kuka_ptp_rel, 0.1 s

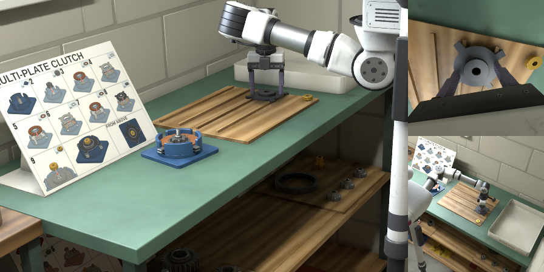R joints -14 105 101 92 75 78 -10, 710 -288 38, 0 0 -100, -91 -40 0, 78. Torso joints 617. Base. Camera -336 1479 649, 56 -76 -35, -82 -58 -6

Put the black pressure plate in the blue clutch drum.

GRIP(38.0)
